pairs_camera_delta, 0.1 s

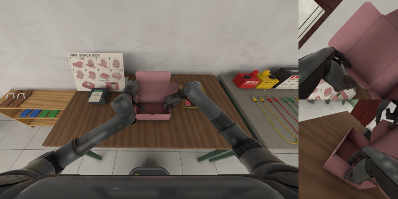R 139 59 711, -1 61 79, -100 -4 2, 0, tips 16 39 124, 25 59 123, 6 45 60, -14 43 56. L -87 -58 631, -4 8 100, -18 98 -9, 20, tips 16 -21 124, 26 -71 125, 6 -44 75, -13 -40 67. Base. Head 0 52. Camera 1426, 0 -63 -78

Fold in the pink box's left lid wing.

R: position x=+1 y=+12 z=+14 rotation rx=-1.3 ry=+0.1 rz=-0.1 thumb thumb_x=+2 thumb_y=+16 thumb_z=-6 index index_x=-1 index_y=-10 index_z=-3 middle middle_x=+0 middle_y=+0 middle_z=+3 ring ring_x=+0 ring_y=+0 ring_z=+0 | L: position x=-6 y=-2 z=+4 rotation rx=-1.5 ry=+4.8 rz=+7.6 thumb thumb_x=+1 thumb_y=+0 thumb_z=+0 index index_x=+0 index_y=-1 index_z=+0 middle middle_x=+0 middle_y=+0 middle_z=+1 ring ring_x=+0 ring_y=+0 ring_z=+0 | base forward=+0 left=+0 turn_left=+0.0
